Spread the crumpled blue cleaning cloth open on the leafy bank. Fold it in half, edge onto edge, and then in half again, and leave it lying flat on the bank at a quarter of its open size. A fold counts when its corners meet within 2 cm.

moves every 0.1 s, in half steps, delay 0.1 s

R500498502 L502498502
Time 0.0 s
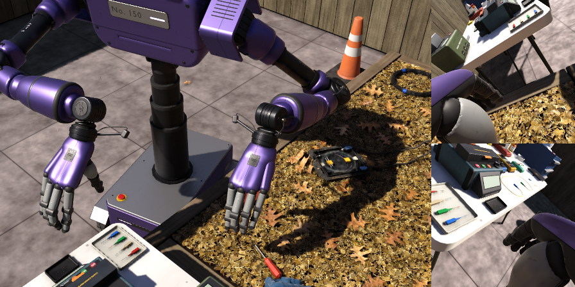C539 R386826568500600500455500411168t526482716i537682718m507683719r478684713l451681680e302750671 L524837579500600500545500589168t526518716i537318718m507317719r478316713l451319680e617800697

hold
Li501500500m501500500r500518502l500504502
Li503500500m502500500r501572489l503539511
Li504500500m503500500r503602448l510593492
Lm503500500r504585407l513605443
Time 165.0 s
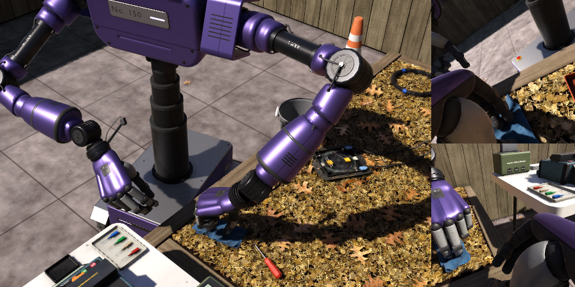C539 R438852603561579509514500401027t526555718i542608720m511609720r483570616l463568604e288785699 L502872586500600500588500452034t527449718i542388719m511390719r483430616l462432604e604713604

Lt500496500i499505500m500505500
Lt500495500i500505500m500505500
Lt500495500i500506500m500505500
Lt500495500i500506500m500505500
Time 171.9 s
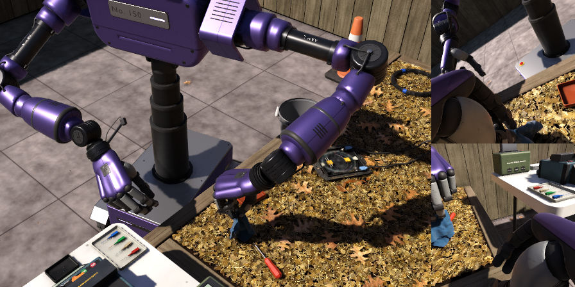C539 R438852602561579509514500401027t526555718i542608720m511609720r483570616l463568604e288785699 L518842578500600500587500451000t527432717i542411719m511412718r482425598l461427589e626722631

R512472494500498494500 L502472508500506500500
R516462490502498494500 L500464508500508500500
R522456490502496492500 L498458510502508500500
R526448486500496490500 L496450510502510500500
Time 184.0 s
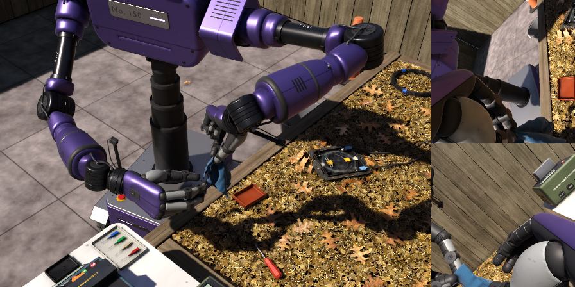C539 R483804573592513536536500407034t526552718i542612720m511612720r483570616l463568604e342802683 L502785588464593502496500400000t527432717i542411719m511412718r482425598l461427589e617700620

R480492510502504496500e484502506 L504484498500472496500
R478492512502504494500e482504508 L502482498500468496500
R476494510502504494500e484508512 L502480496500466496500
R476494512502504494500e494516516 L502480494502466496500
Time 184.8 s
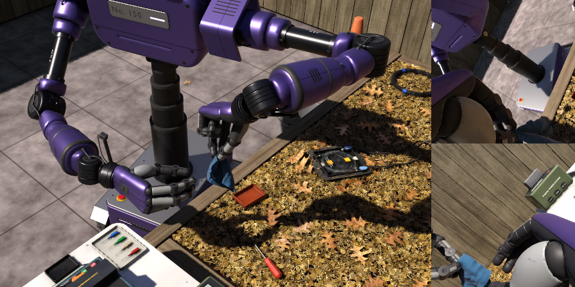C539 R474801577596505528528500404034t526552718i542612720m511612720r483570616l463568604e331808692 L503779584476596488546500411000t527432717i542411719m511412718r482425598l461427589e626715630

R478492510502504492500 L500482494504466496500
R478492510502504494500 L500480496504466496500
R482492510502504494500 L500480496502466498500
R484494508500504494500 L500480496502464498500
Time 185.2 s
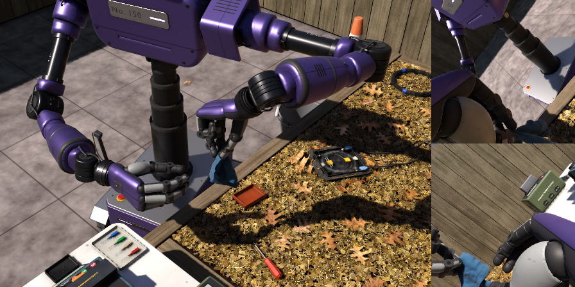C539 R469800578597501525525500403034t526552718i542612720m511612720r483570616l463568604e328811696 L503775582483598486565500424000t527432717i542411719m511412718r482425598l461427589e627720632

R488494506500502494500 L498482496504464498500
R492492504502502494500 L496482496504466498500
R496494504502504494500 L496484496504466498500
R498494502502504494500 L496482496504466500500
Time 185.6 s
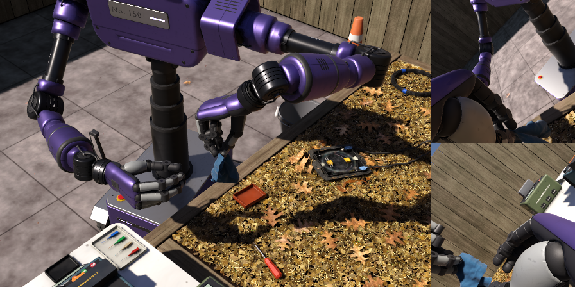C539 R467799579598497522522500402034t526552718i542612720m511612720r483570616l463568604e327813700 L503772580491598485584500445000t527432717i542411719m511412718r482425598l461427589e629727635

R500492500502504494500 L496482496504466500500
R500492498500504494500 L496484498504466500500
R502494502500504494500 L496484498502466500500
R502494502500504494500 L496482496502466500500
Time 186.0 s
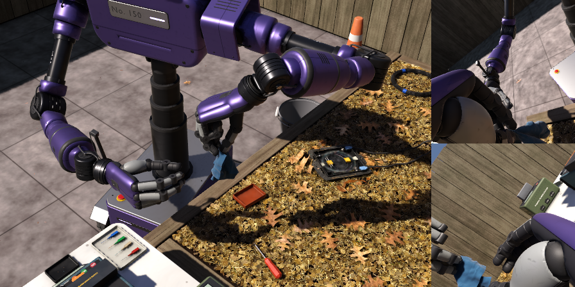C539 R466797578598493518518500402034t526552718i542612720m511612720r483570616l463568604e328816702 L502769578496599488595500470000t527432717i542411719m511412718r482425598l461427589e629731637

R500492500502506494500 L496482496504466500500
R500492500502506496500 L496482496504466502500
R500492500502504496500 L496482496504466502500
R502492500500504494500 L496484496504466502500
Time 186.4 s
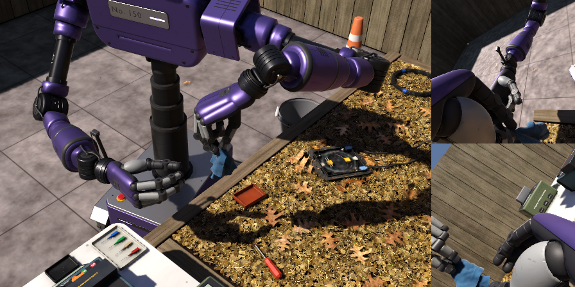C539 R466796578598489515515500401034t526552718i542612720m511612720r483570616l463568604e330819705 L501766577500600491600500497000t527432717i542411719m511412718r482425598l461427589e630735638

R500492500500504494500 L496484496504468500500
L498490500502480500500
hold
R502500502500502500500
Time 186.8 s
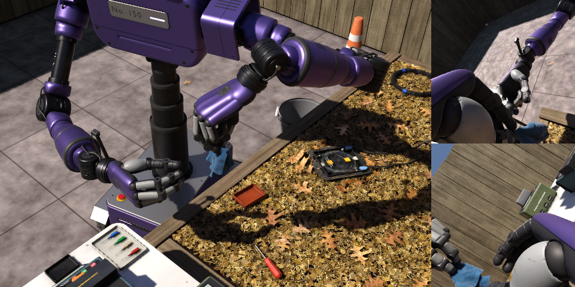C539 R466795577598486513513500401034t526552718i542612720m511612720r483570616l463568604e332821707 L500763576501600495599500516000t527432717i542411719m511412718r482425598l461427589e630735638

hold
R502498502500500500500
R500496502
hold
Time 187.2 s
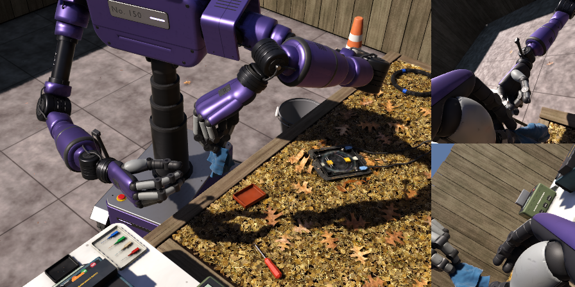C539 R466795577598486512512500401034t526552718i542612720m511612720r483570616l463568604e332821707 L501764576501600494599500516000t527432717i542411719m511412718r482425598l461427589e630736639

L500496502500498500500
R500496502500502498500 L498490500502486502500
R500494500500504496500 L498486498504472502500
R502492500500504496500 L498484496506464502500e498456490
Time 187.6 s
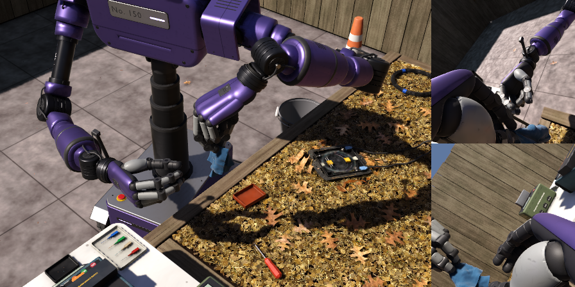C539 R466795577598485511511500401034t526552718i542612720m511612720r483570616l463568604e332821708 L500763575501600495597500523000t527432717i542411719m511412718r482425598l461427589e630736639

R502490500500506494500 L498482496504464502500
R500492500500506494500 L498482496504466502500
R500498502502504496500 L498484496504466502500
R500492500502504494500 L496482494504464504500
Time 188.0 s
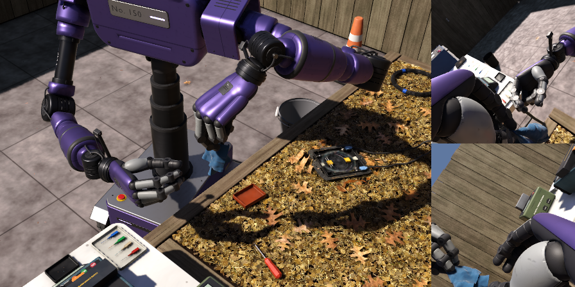C539 R466793576598481507507500400034t526552718i542612720m511612720r483570616l463568604e336823710 L500760574500600500587500549000t527432717i542411719m511412718r482425598l461427589e630734639

R502492500500506494500 L498482496504464504500
R502494502500506494500 L500482498502466502500
R502492500500504494500 L498484496502466502500
R500492500500504496500 L498482496502466504500
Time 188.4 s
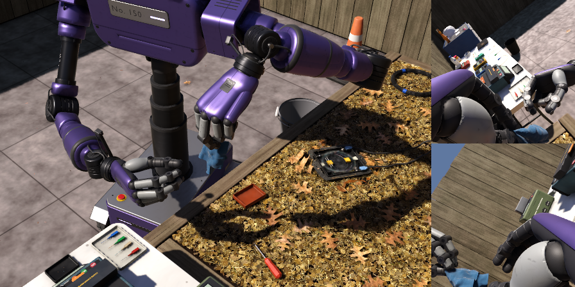C539 R466792576597477504504500400034t526552718i542612720m511612720r483570616l463568604e339826713 L499756572496600503570500571000t527432717i542411719m511412718r482425598l461427589e630733638

R500492500500506496500 L500482496502466504500
R502494500500506494500 L500484496502466504500
R502494500500504494500 L498484496504466502500
R502494500500504494500e542518512 L498484498504466502500
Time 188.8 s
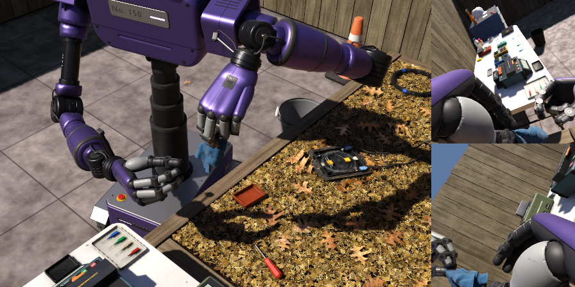C539 R466790575596474501501500400034t526552718i542612720m511612720r483570616l463568604e343828716 L498753571491600504548501588000t527432717i542411719m511412718r482425598l461427589e629729637

R500490500500506494500e544518512 L498482496502466504500
R502492502500506494500e544516514 L500484498500466504500
R500490500500506494500e550512514 L500482498500466504500
R502492500500504494500e552510514 L498484500502466504500
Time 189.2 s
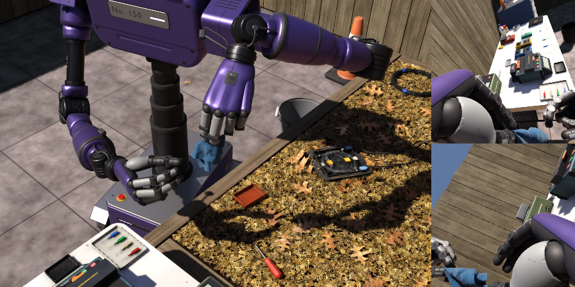C539 R466789574595470497496500400034t526552718i542612720m511612720r483570616l463568604e351832720 L497750569485599502520501598000t527432717i542411719m511412718r482425598l461427589e628719634

R502492500500504494500e556510514 L498484498502466504500
R502494502500504494500e556510514 L498484498500466504500
R500492500500506494500e558508516 L498484498500466502500
R502492500500506494500e556506514 L498484500500468502500e470412472
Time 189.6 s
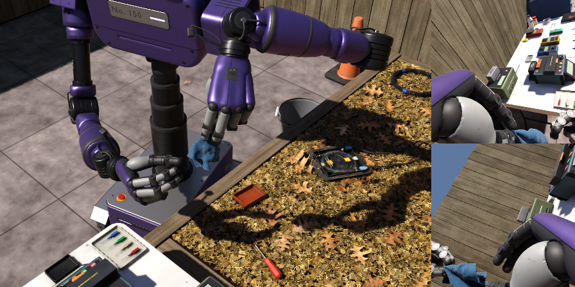C539 R466788574594466494494500400034t526552718i542612720m511612720r483570616l463568604e358834723 L496747568481598498496501600000t527432717i542411719m511412718r482425598l461427589e626711632

Re556504510 L498486500500472502500
R502496500500504496500 L500490500502478502500
R500494500500504496500e540498504 L500490500502482502500
Re530496500 L500490502500488500500
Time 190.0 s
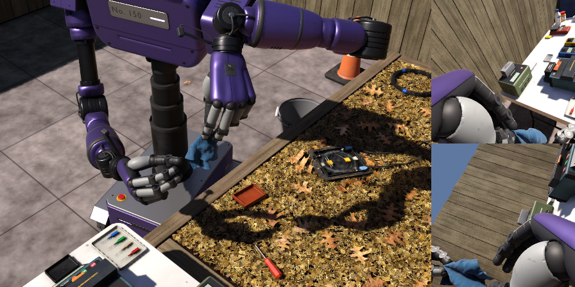C539 R466787573593463491491500400034t526552718i542612720m511612720r483570616l463568604e368836727 L496745567479598494475500597000t527432717i542411719m511412718r482425598l461427589e623699629

L500494502500494500500
R502498502
hold
hold
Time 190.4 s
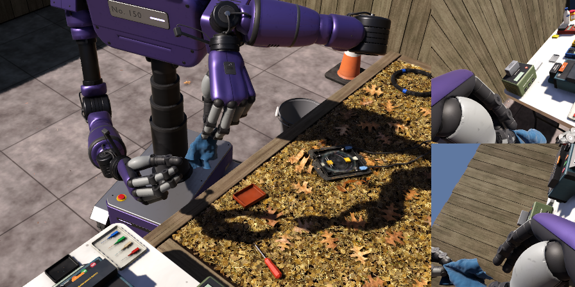C539 R466787573592463491490500400034t526552718i542612720m511612720r483570616l463568604e371836729 L496744567479597494471500596000t527432717i542411719m511412718r482425598l461427589e621695628

L502496504500500500500
hold
hold
hold
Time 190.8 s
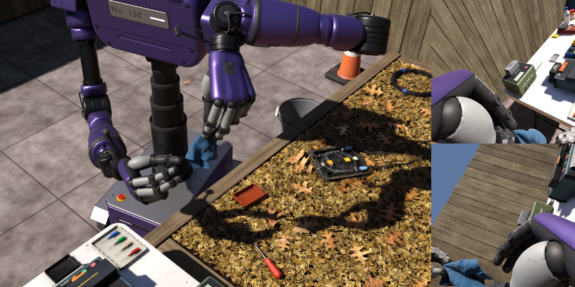C539 R466786573592463491490500400034t526552718i542612720m511612720r483570616l463568604e371836729 L496744567479598494471500596000t527432717i542411719m511412718r482425598l461427589e621695628

hold
L500498502500496500500
L500498502500492500500
R500498500500502500500 L500496504500488500500
R502498498 L502496506500482500500
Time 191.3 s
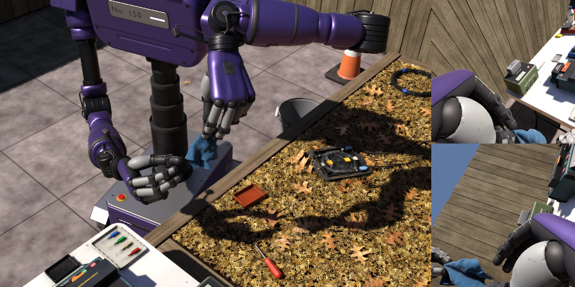C539 R466786573592463491490500401034t526552718i542612720m511612720r483570616l463568604e371836729 L495744567479597493467500594000t527432717i542411719m511412718r482425598l461427589e620693628

R504496496 L502498504500474498500
R502496496 L500498504500470498500
R502496496 L498496504500468498500
R502498496 L498496506500468498500e432418464
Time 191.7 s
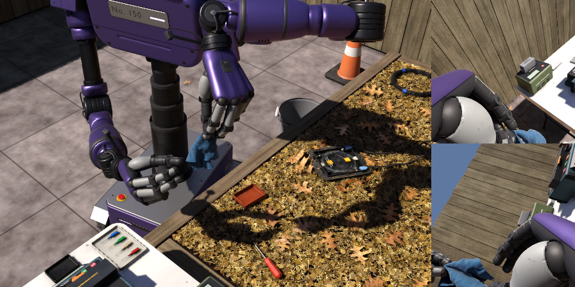C539 R467786571592463490489500401034t526552718i542612720m511612720r483570616l463568604e372836728 L496744567480597487446500584000t527432717i542411719m511412718r482425598l461427589e613678624

R504496496500502502500 L498498504502468498500
R504498494 L498500504502468498500
R504496496 L498498504502466498500e422416476
R504496496500502500500 L498496504502466498500e418406486
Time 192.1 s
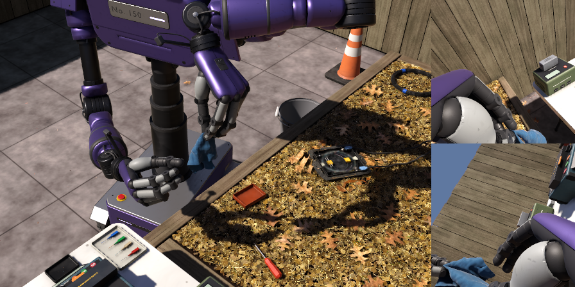C539 R467786570592463490489500401034t526552718i542612720m511612720r483570616l463568604e373835727 L495744567484597483429500570000t527432717i542411719m511412718r482425598l461427589e604668621

R502496496 L498496504502468498500e416404494
R502494496 L500494504502468498500e414410496
R504494496 L500496504502468498500
R504496496500502502500 L498496504502466498500
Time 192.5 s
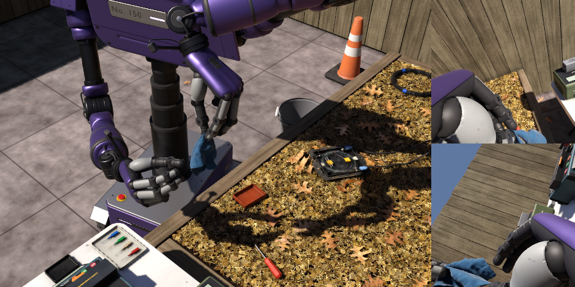C539 R468785569592463489488500401034t526552718i542612720m511612720r483570616l463568604e374835726 L495744567488597480413500550000t527432717i542411719m511412718r482425598l461427589e591650622

R504498496 L500498504502466498500
R502496496 L498498502502468500500
R502496496 L498498502502470500500
R504496494502502502500 L500498502502472500500
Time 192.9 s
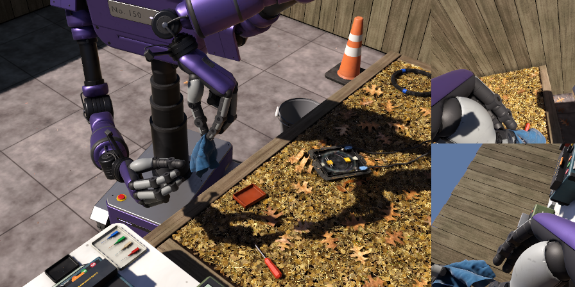C539 R468785567592464488487500401034t526552718i542612720m511612720r483570616l463568604e374834724 L495744567495597478403500523000t527432717i542411719m511412718r482425598l461427589e576640620

L498498502500476500500
R502496498 L500498502500480500500
Re518494490 L500498504502486500500e450476494
L500498502502492500500e450466508
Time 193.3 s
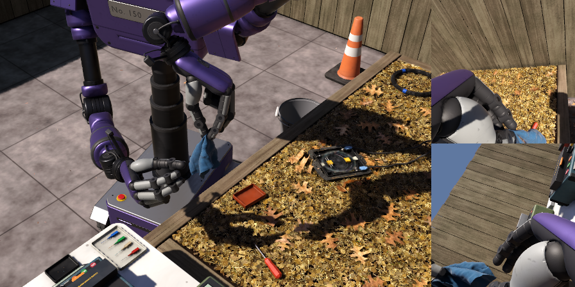C539 R469785566593464487487500401034t526552718i542612720m511612720r483570616l463568604e374834724 L495744567499597477400501507000t527432717i542411719m511412718r482425598l461427589e570637619

R500498502 Le462476504
hold
hold
hold
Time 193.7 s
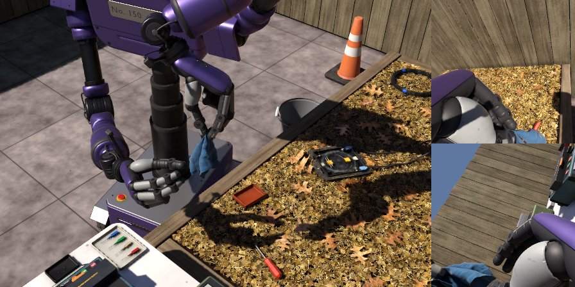C539 R469785566593464487487500401034t526552718i542612720m511612720r483570616l463568604e375834724 L495744567499598478400501505000t527432717i542411719m511412718r482425598l461427589e566632622

hold
hold
hold
hold
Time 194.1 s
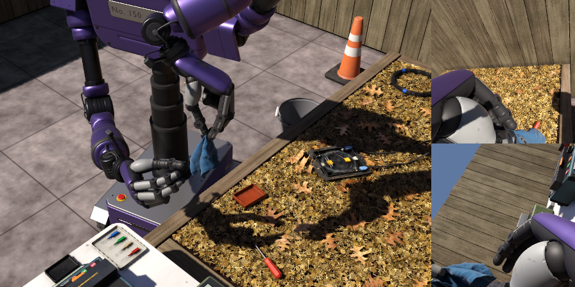C539 R469785566593464487487500401034t526552718i542612720m511612720r483570616l463568604e375834724 L495744567499598478400501505000t527432717i542411719m511412718r482425598l461427589e567632622

hold
L502498504
hold
hold
hold
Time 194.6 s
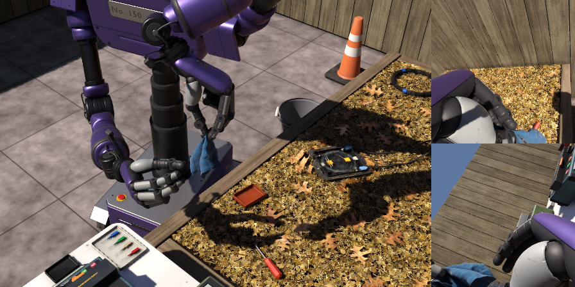C539 R469785566593464487487500401034t526552718i542612720m511612720r483570616l463568604e375834724 L495744567499598478400501505000t527432717i542411719m511412718r482425598l461427589e567632622

R506496502
R512492500
R520488498e506488480
R528484498e504486476
R532482498e508486474
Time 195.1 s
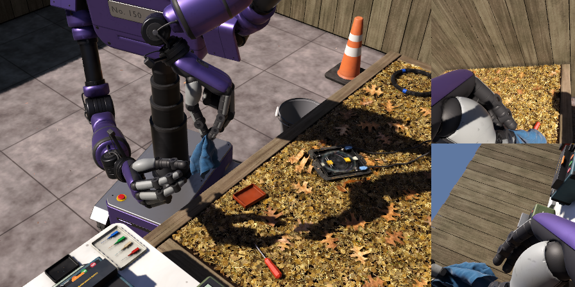C539 R472783565592464487487500401034t526552718i542612720m511612720r483570616l463568604e376833722 L495744567499598478400501505000t527432717i542411719m511412718r482425598l461427589e566632622

R534482498e508486474
R532484496e508486474
R528484496e508486476
R522488498e504488480
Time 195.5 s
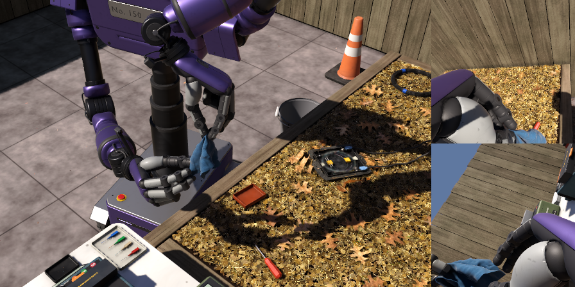C539 R478780564592464488487500401034t526552718i542612720m511612720r483570616l463568604e377831719 L495744567499598478400501505000t527432717i542411719m511412718r482425598l461427589e566632622

R514492502e504490484
R506496502e502492488
Re502494490
hold
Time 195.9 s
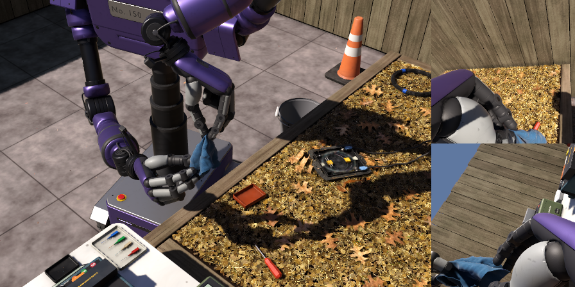C539 R481779563592464487486500401034t526552718i542612720m511612720r483570616l463568604e377830718 L495744567499598478400501505000t527432717i542411719m511412718r482425598l461427589e566632622

hold
Rt500506500i500494500m500494500
hold
Rt500506500i500494500m500494500
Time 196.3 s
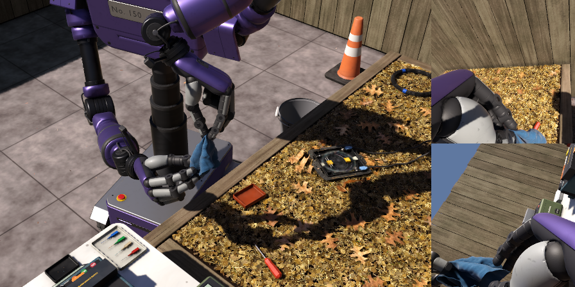C539 R481779563593464487487500401028t526555718i542609720m511608720r483570616l463568604e377830718 L495744567499598478400501505000t527432717i542411719m511412718r482425598l461427589e566632622

Rt500505500i500494500m500494500
Rt500504500i500494500m500494500
Rt500504500i500493500m500494500
Rt500505500i500493500m500494500
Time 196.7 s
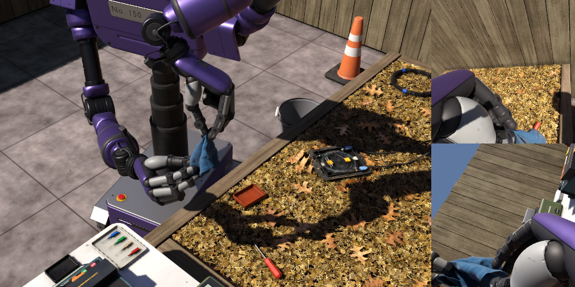C539 R481779563593464487487500401014t526561718i542601720m511601720r483570616l463568604e377830718 L495744567499598478400501505000t527432717i542411719m511412718r482425598l461427589e566632622

Rt500505500i500493500m500494500
Rt500505500i499493499m500494499
Rt500505500i499493499m500494499
Rt500505500i500494500m500494500
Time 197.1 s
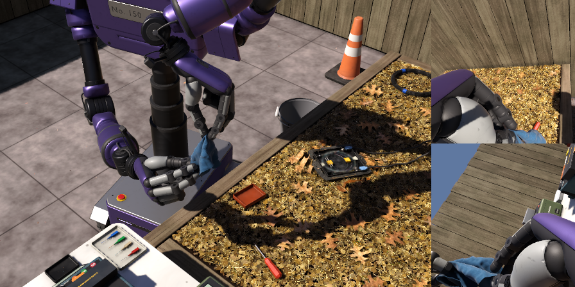C539 R481779563593464487487500401000t527567718i542592720m511593719r483570616l463568604e377830718 L495744567499598478400501505000t527432717i542411719m511412718r482425598l461427589e566632622

Rt500505500m500495500
Rt500506500
Rt500504499i499497499m500498499
Rt501510496i498495498m500494497r500501497l500501498
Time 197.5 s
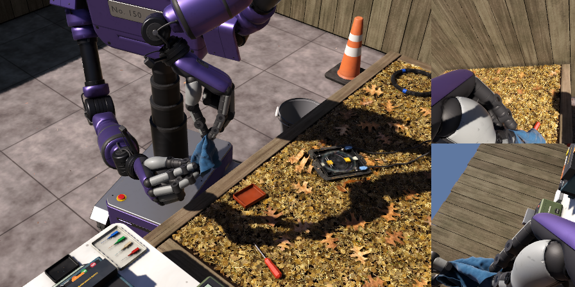C539 R481779563593464487487500401000t526568719i542589720m511591721r483570616l463568604e377830718 L495744567499598478400501505000t527432717i542411719m511412718r482425598l461427589e566632622

Rt501517494i497492497m499491496r500500495l501500495
Rt502522493i497490496m499489495r500500495l501501495
Rr500500495l501501496
Rr500500495l501501496
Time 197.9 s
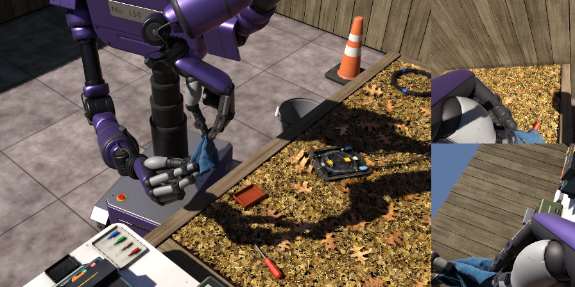C539 R481779563593464487487500401000t526569718i542588720m512590720r483570610l463569599e377830718 L495744567499598478400501505000t527432717i542411719m511412718r482425598l461427589e566632622

Rr500501495l501501496
Rr500501495l501501496
Rr500501495l500501496
Rr499501495l500501496
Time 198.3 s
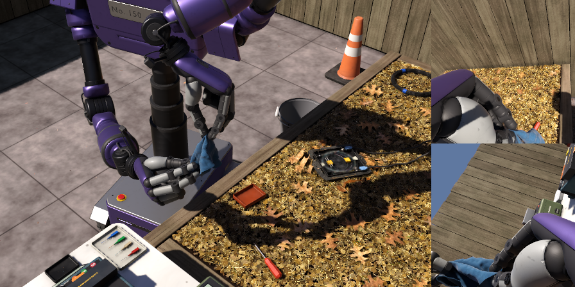C539 R481779563593464487487500401000t526569719i542589720m512590720r483571605l463571594e377830718 L495744567499598478400501505000t527432717i542411719m511412718r482425598l461427589e566632622

Rr499501495l500501496
Rr499502497l500501497
Rr500502498l500502498
Rr500503498
hold
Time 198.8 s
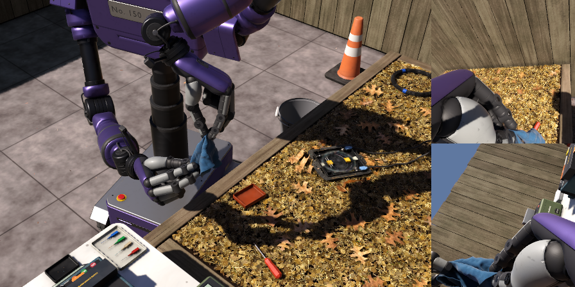C539 R481779563593464487487500401000t526569719i542589720m512590720r483573599l462573589e377830718 L495744567499598478400501505000t527432717i542411719m511412718r482425598l461427589e566632622

Rr499503499
Rr499502499
hold
Re522496498
Re536496502
Re544494504
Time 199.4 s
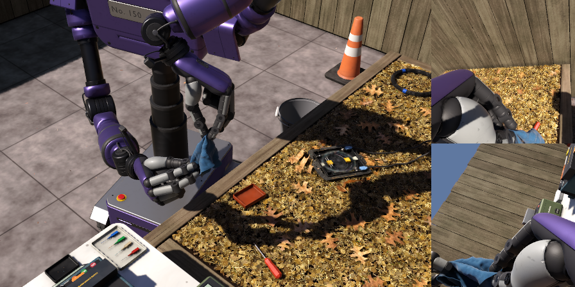C539 R481779564593464487487500401000t526569719i542589720m512590720r482575598l462574589e378830718 L495744567499598478400501505000t527432717i542411719m511412718r482425598l461427589e566632622

hold
R500498502500502502500 L502500502500502502500
R500498504500502504500e480496484 L502504500498506502500
R500498504502502506500e450496474 L506508498498512500500
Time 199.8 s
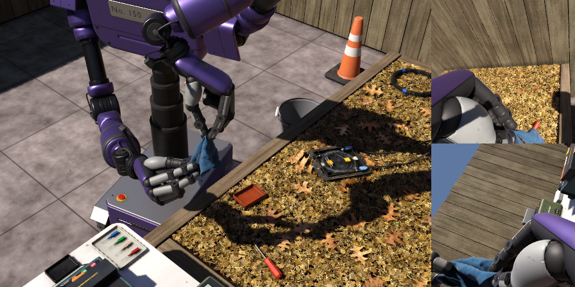C539 R481779563593465487486500401000t526569719i542589720m512590720r482575598l462574589e383830720 L495744567499598478400500507000t527432717i542411719m511412718r482425598l461427589e567632622

R500500504504502510500e422490464 L506510496498518500500
R500500504504500514500 L506514494500522500500
R500496510504500516500e388472444 L510514494498522500500
R500496512502500514500e410474454 L510514496498522500500
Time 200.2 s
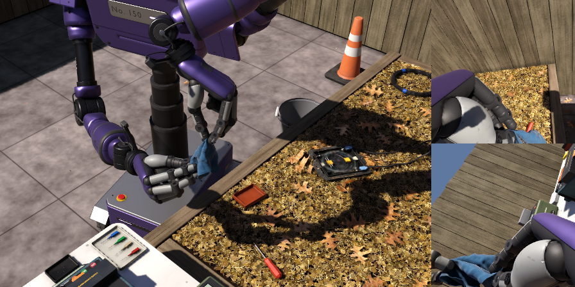C539 R482780564595474484484502401000t526569719i542589720m512590720r482575598l462574589e361828712 L497748565495597478403500523000t527432717i542411719m511412718r482425598l461427589e574636622

R496498510502500512500e456484476 L508512496498520502500
R502496512504498512500e490492492 L508510496498516500500
R506494512504500512500e502496496 L508512496498518500500
R506496510504500516500e508498496 L508518494498526500500
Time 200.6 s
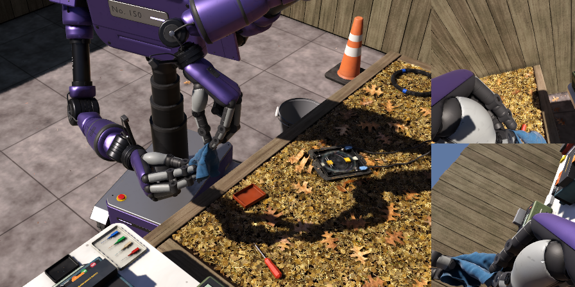C539 R481782565597482483483504401000t526569719i542589720m512590720r482575598l462574589e361829713 L498750564492597478407500535000t527432717i542411719m511412718r482425598l461427589e580640623

R504502510506500518500e502496492 L514522490498532502500
R506500510506502518500e486490482 L516524488496532502500
R504500510506502520500e476486476 L514524490496532502500
R504502512506500520500e470484470 L512526492496534502500
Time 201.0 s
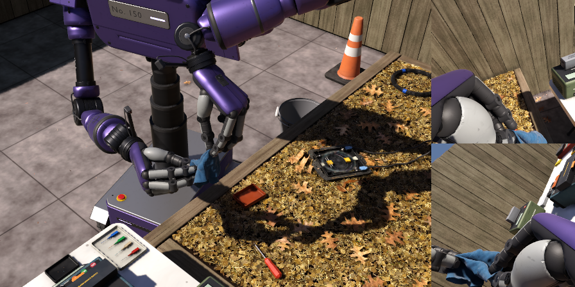C539 R481783566598496480481507402000t526569719i542589720m512590720r482575598l462574589e365830715 L500756561486597481418499557000t527432717i542411719m511412718r482425598l461427589e592649624

R504500510506500520500e462478462 L516528492494534502500
R508502510508500520500e456474456 L520532494494532504500
R508500510508500520500e454470452 L518532496494530506500e560590510
R506504510508498518500e456468454 L518530498494524504500e548574512
